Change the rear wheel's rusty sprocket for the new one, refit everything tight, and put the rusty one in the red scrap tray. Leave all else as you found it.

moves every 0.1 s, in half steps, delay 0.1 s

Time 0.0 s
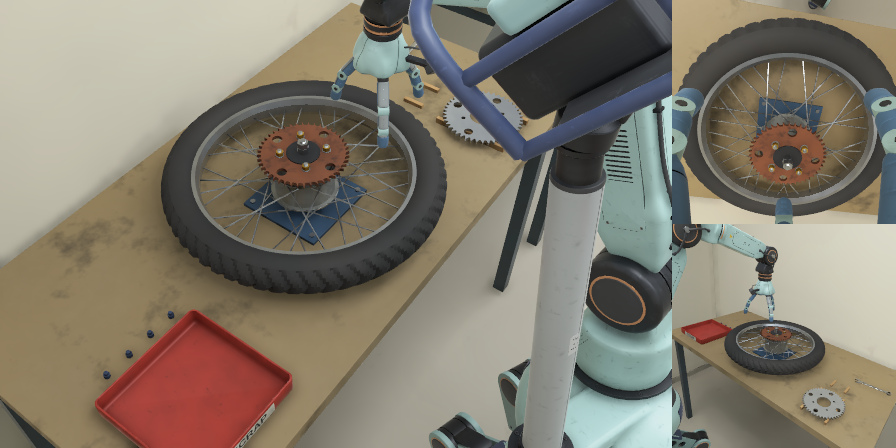C549 R516698489500600499415499448142t500418647i571541647m429541647e578616431

hold
B502499505
B506497519
B511494537
B516491552
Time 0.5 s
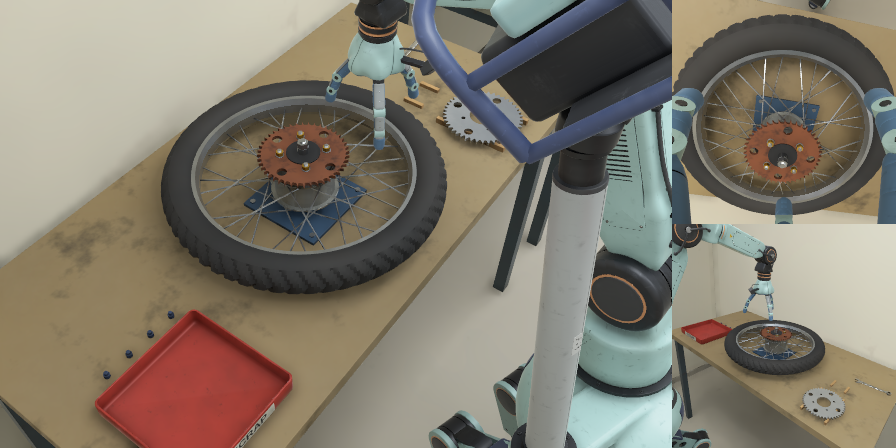C549 R513698487500600499417499444142t500418647i571541647m429541647e577616432

B519489560
B520489561
B518491557
B514493547
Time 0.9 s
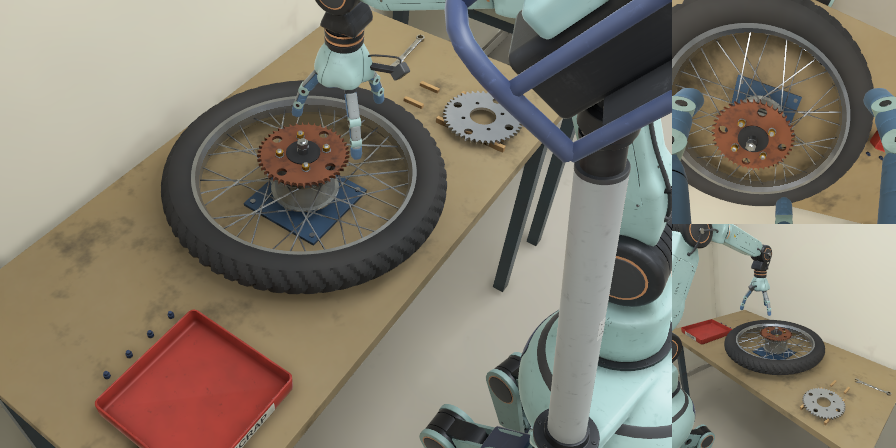C549 R500698481500600499428499430142t500418647i571541647m429541647e573616437

B509495531
B504498513
hold
hold
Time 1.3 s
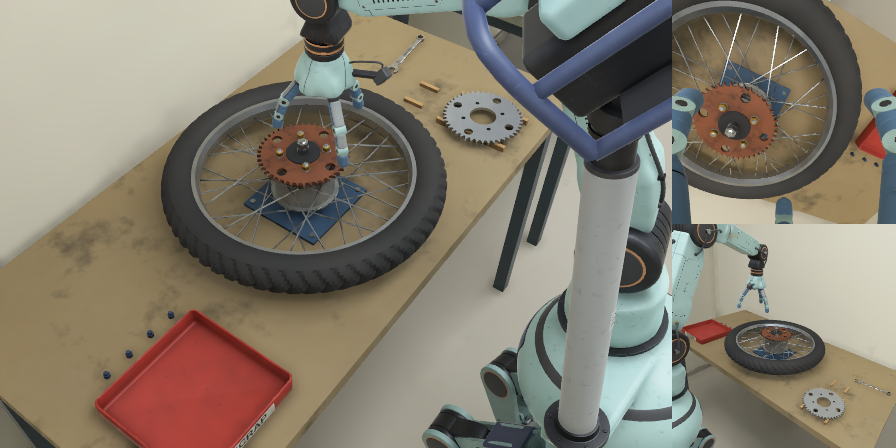C549 R494698477500600499434499425142t500418647i571541647m429541647e570616439

hold
hold
hold
hold
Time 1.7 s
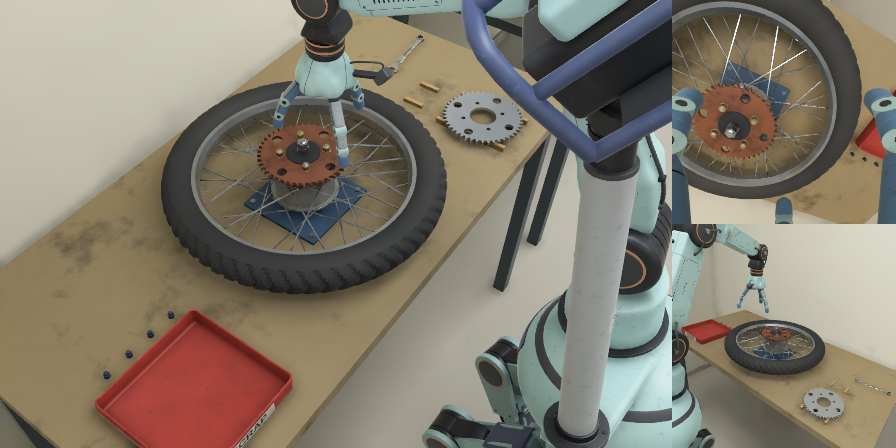C549 R494698476500600499434499425142t500418647i571541647m429541647e570616439

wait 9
R497502508500520500500t500505500i495497500m505497500
R492506517500544500500t500512500i490494500m510494500
R491508521500570500500i490494500m510494500
R489508524500590500500t500509499i491495499m509495499
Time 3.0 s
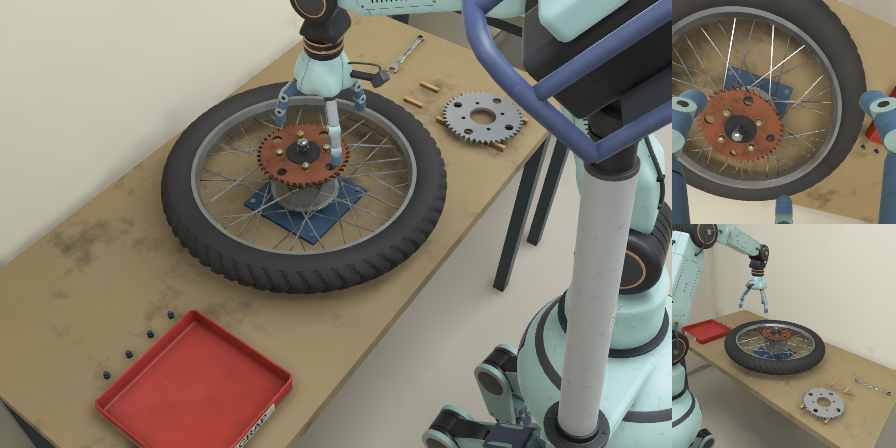C549 R493699478500600499423499437136t500424647i566538647m434538647e569616440

R488508528500600500500t500506500i491495500m509495500
R488510532500600500500t500506500i490495500m510495500
R486510534502602500500t500506500i490494500m510494500
R485512536502602500500t500507500i490494500m510494500
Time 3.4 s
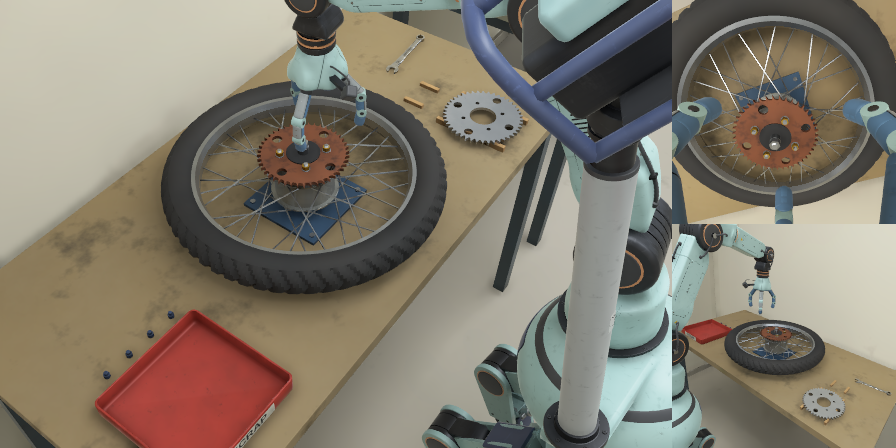C549 R491701484500600499400500504111t500434647i554531647m446531647e565619443

R483514539500602502500t500508500i490494500m510494500
R483512539500602502500t500508500i490494500m510494500
R485512536500602500500t500508500i490494500m510494500
R484512534502602500500t500508500i490494500m510494500
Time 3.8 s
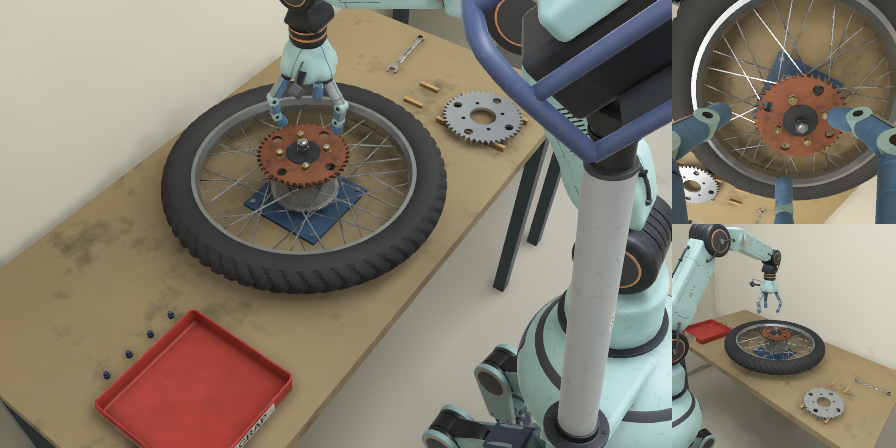C549 R487703493500600499432501573086t500444647i542524647m458524647e559623448

R486512534502604502500t500509500i489494500m511494500
R488512532502602502500t500511500i489494500m511494500
R489514528500602502500t500512500i490494500m510494500
R489516524500600502500t500512500i495497500m505497500
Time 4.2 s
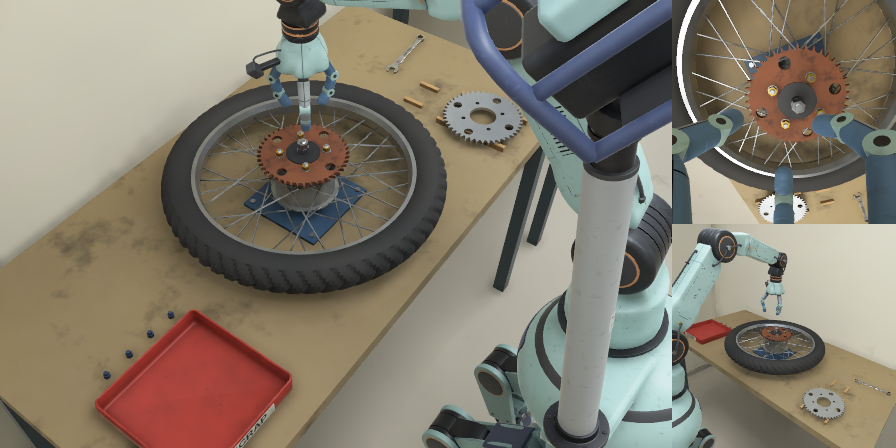C549 R484706500500600500503500600060t500454647i530517647m470517647e555628453

R491518521500600500500t500512500i496498500m504498500
R492518517502598500500t500506500
R494520513502600502500t500510497i485491494m515491494
R495520509500598502500t500505500i499499500m501499500
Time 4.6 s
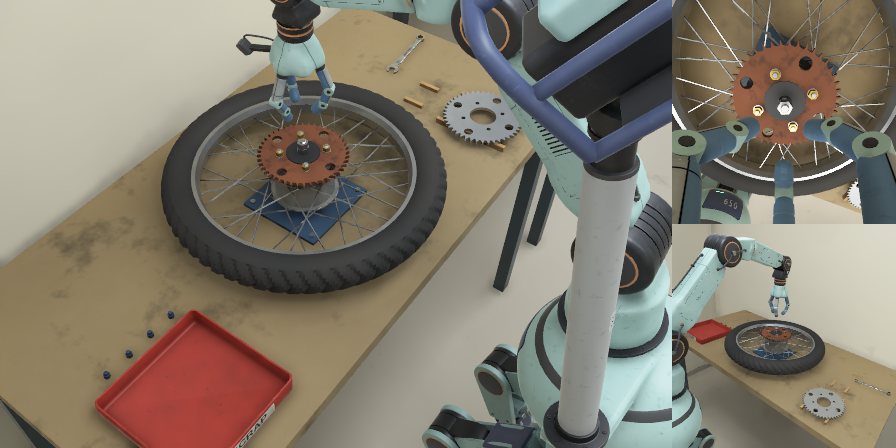C549 R482710505500600500571500570042t500469647i524514647m476514647e552632456

R499520506500582500500t500512496i487492494m513493494
R498520502500562500500t500500501i507504502m493504502
R500520500502534500500
R500520500
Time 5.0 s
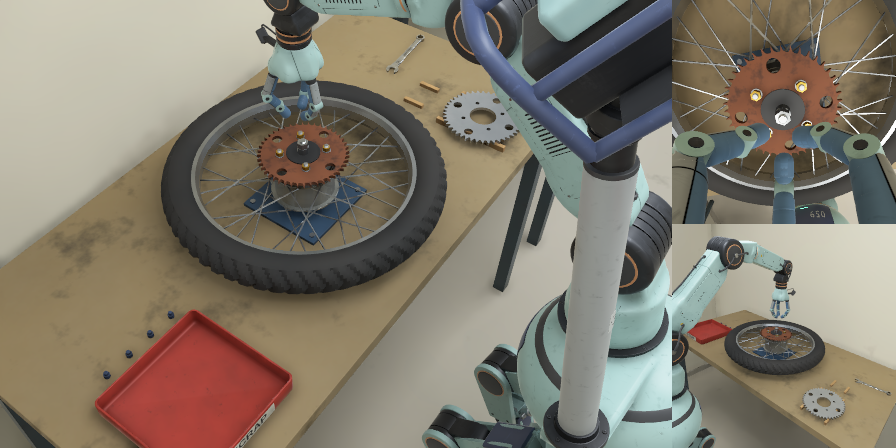C549 R481714506500600500599500516021t500478644i514508643m485508643e550633457

R500514500
R500506500500500502500m499501501
hold
hold
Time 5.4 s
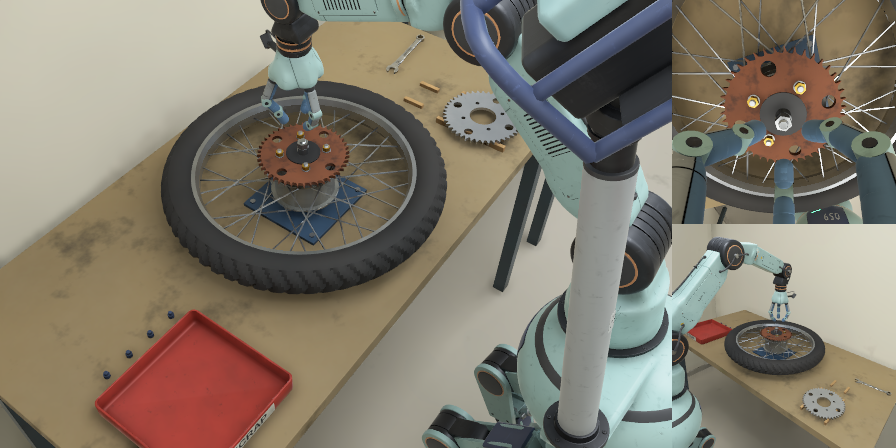C549 R481718506500600500599500511037t500474646i523513646m477513646e550633457

R503510494500506500500
R507520489500512500500t500509497i488493496m513493495
R505526491500514500500t500502500i498499500m502499499
R501528496500516500500t500513495i484491492m517490491
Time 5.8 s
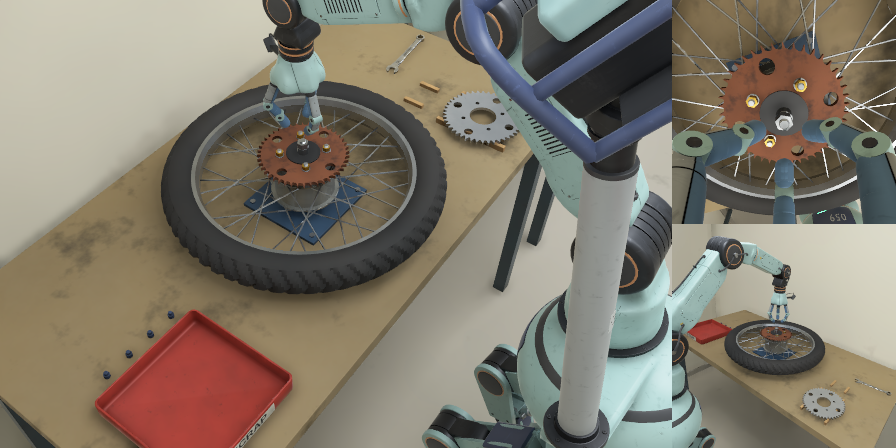C549 R482720505500600500600500506033t500475646i521512646m479512646e550633457

R500530500498518500500t500497502i504502502m495502502
R500530500498518500500
R500532500500516500500
R500530500500512500500
